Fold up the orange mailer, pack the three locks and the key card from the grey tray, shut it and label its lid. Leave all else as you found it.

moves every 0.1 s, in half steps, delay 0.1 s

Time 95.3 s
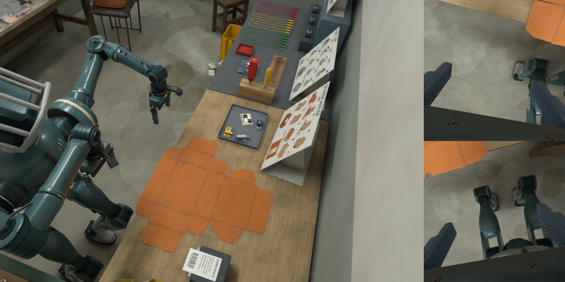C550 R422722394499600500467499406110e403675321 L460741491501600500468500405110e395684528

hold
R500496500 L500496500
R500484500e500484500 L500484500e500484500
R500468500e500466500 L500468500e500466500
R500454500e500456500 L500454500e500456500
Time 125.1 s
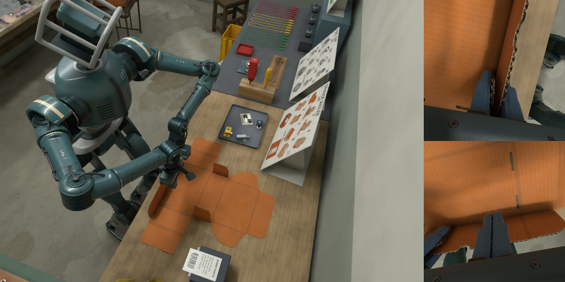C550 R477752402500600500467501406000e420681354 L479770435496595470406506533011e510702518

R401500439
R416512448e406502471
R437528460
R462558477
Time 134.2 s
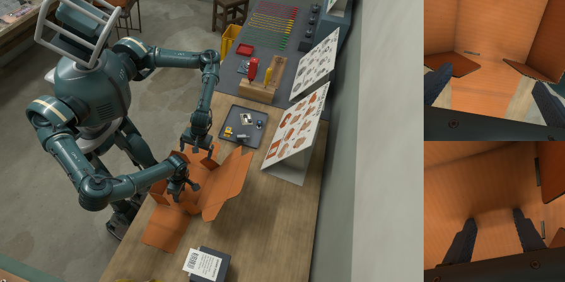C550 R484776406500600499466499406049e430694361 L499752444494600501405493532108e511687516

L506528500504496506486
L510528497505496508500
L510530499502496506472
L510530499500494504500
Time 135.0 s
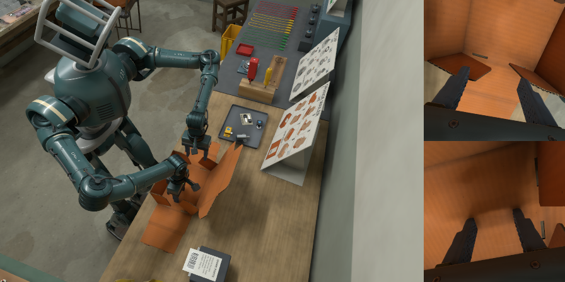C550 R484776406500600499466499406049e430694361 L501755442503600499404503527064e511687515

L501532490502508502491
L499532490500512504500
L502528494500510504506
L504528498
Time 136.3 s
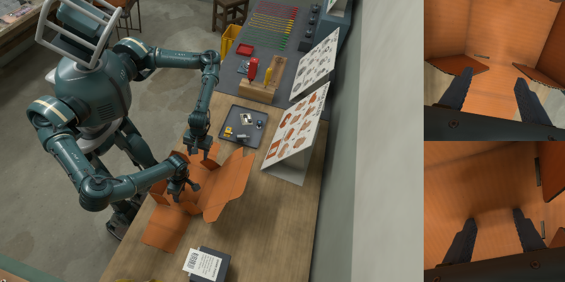C550 R484776406500600499466499406049e430694361 L502753442501600500405501533057e511686515

L561484482502500504539
L561496480
L547500483e499498480
Re496516498 L527502488e499496486
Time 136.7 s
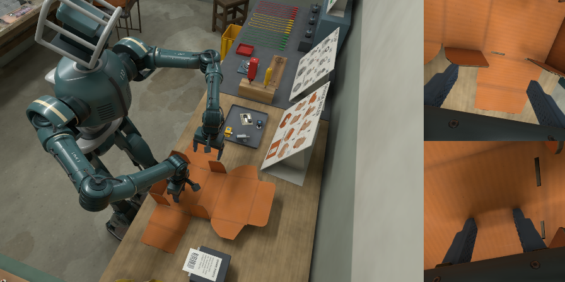C550 R484776406500600499466499406049e430694361 L512746440495600502406495533093e511685513

Le500498494
hold
L502500500
L502508500500500502500
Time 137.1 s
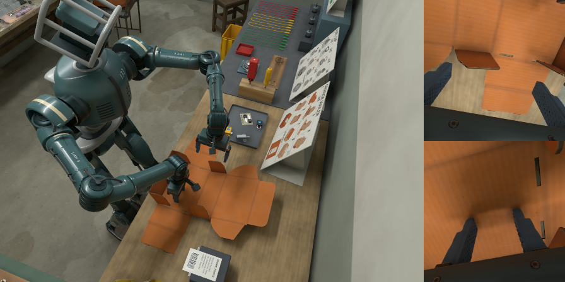C550 R484776406500600499466499406049e430694361 L516746438495600502406495533109e511685511

L514530497500500504500
L524558492502498506500
L527570492502498506500
L522566492502498506500
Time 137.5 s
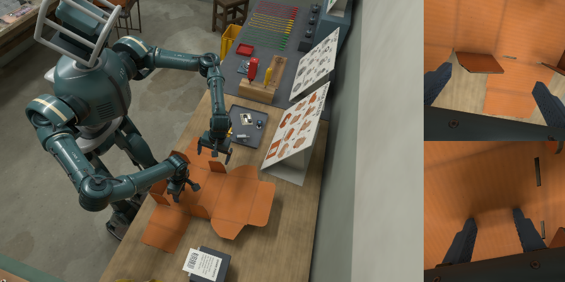C550 R484776406500600499466499406049e430694361 L519752438493600502406493532109e511688510

L506546500
L486522505500500502500
L482504505
L484496503
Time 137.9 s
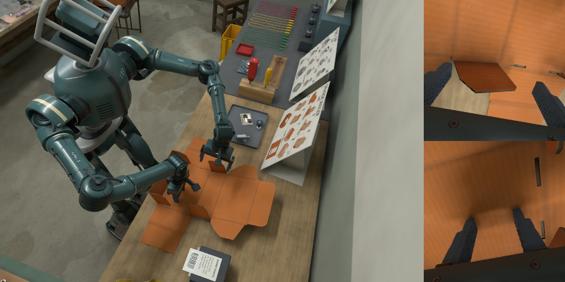C550 R484776406500600499466499406049e430694361 L520761438490599503406490531109e510694508

L482490503
L478482508e503482514
L469476510502498504500
L461474511505496508500
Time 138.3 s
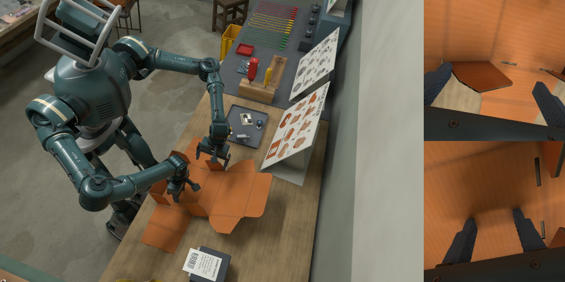C550 R484776406500600499466499406049e430694361 L516758439491600503406490531110e511692510

L453478513505496512500
L451484514503498512500
L449494514503498508500
L451502514
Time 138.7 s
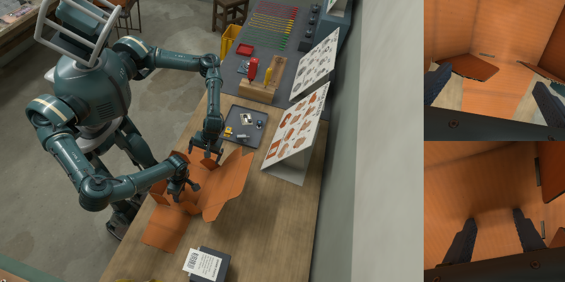C550 R484776406500600499466499406049e430694361 L506753442486599504405485529110e511690513

L455510513500498500500
L461516511498498496500
L476514506e500500504
Le500496500
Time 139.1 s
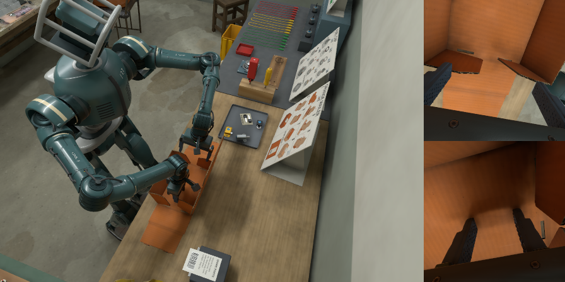C550 R484776406500600499465499406049e430694361 L497754445487599504405487527110e511690516

L500506500
hold
L500506500500500502500
L500510498500500496500
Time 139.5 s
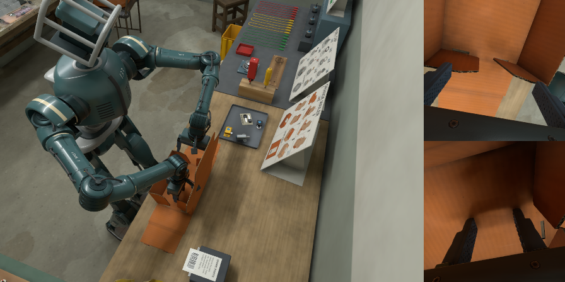C550 R484776406500600499465499406049e430694361 L496754445487599503405487527110e511689516

L500514498497498490500
L504514496497498492500
L510512495500496498487
L514512495500496498500
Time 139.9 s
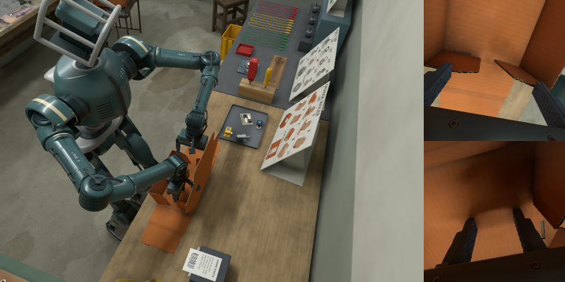C550 R484776406500600499465499406049e430694361 L495755445493600502404493527110e511689516

L516514495500496496476
L514514495500496494500
L514516495499496492480
L512516495499498492500
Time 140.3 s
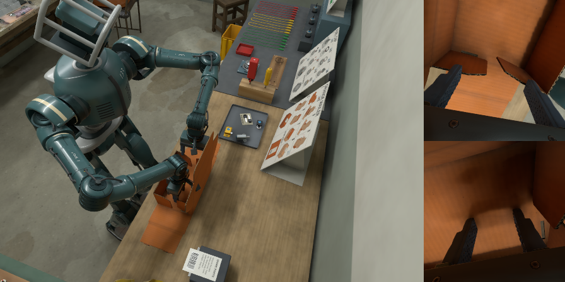C550 R484776406500600499465499406049e430694361 L498756444496600501403496524085e511689516

L510516493500500494482
L505516490500504496500
L503518486500508496489
L505518484498508496500
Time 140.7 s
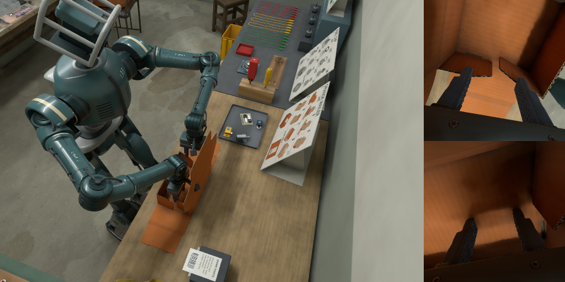C550 R484776406500600499465499406049e430694361 L499757443501600500403501524058e511689515

L509516483496506496503
L509516485496504496500
L508518493
hold
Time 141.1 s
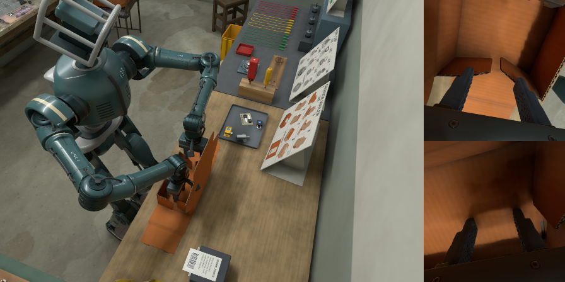C550 R484776406500600499465499406049e430694361 L498757441502600500405502530055e511689513

hold
R498492498502500500460 L506518498500498498504
R496458498502500500460 L504518498
R498414500502498500460
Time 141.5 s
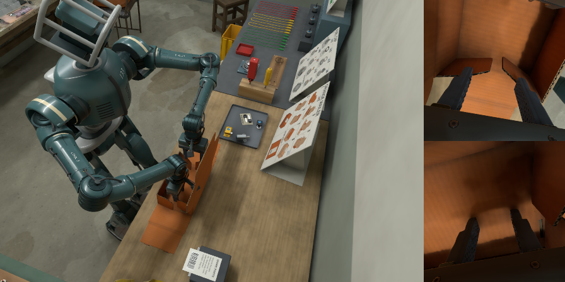C550 R483775406499600499466499406043e429694361 L498757441503600499405503530058e511689513

R498392498500498500466
R495400488500498500500
R488422471500498500500
R480454441
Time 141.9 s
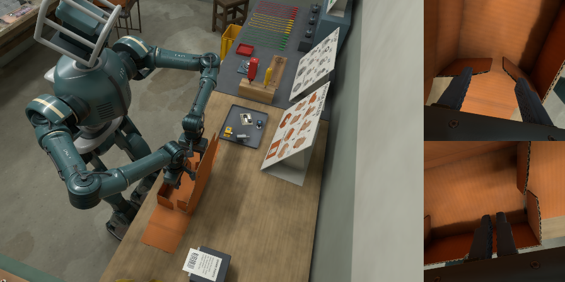C550 R482754404500600500467500406003e426684358 L498757441504600499404504529059e511689513

R472482414
R466500396
R466508388e421500464
R466516386e428504471
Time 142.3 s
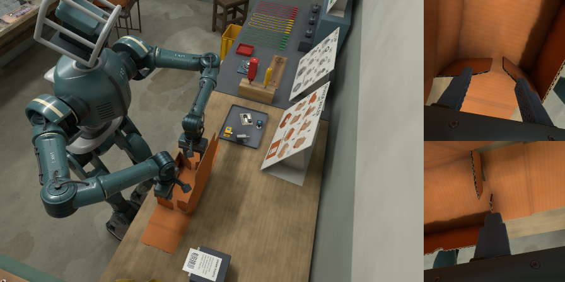C550 R476749389500600500467500406000e413681350 L498757441504600499404504529059e511689513

R468526386498500502500e434512477
R472542390494500502500e449518484
R476554395494500502500e459516489
R479560405494500502500
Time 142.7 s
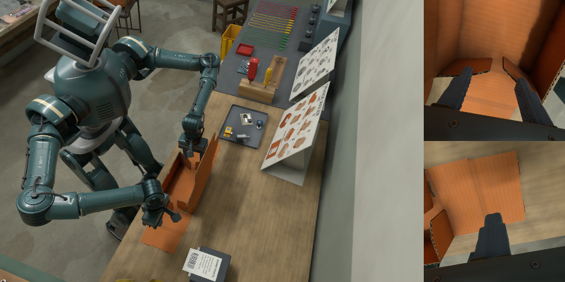C550 R468756363499600498467498405000e399683345 L498757441504600499404504529059e511689513

R482562419494500502500
R490568447
R498572474
R501562492
